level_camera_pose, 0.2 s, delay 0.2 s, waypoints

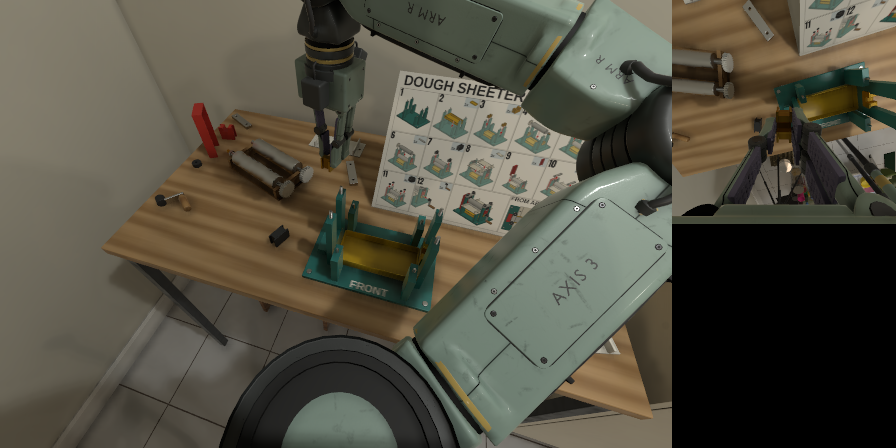R -7 315 410, 1 100 0, 83 0 -55, 19. Base. Head 2 52. Camera 1340, 0 79 62, 100 0 0
R498579352501600500583500445019 B500500500 E500500

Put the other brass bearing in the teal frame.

R500582339501600500594499466010 B501500500 E498500
